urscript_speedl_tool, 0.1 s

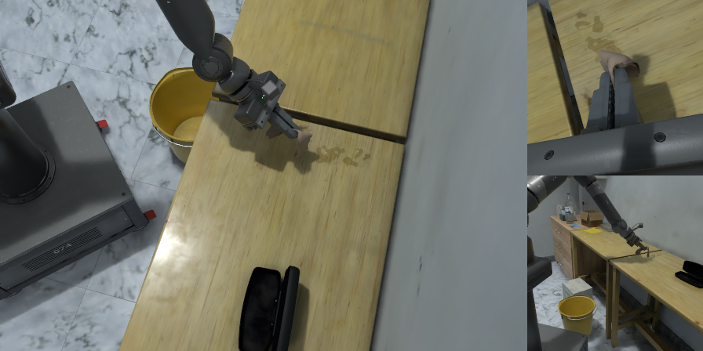R 75 938 519, 69 65 -32, -42 -1 -91, 3. Camera 1700, 2 91 41, 100 -2 0

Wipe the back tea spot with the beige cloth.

speedl(in_tool([-0.018, 0.005, 0.035, 0.00, 0.00, 0.00]), a=5)
rq_move(255)
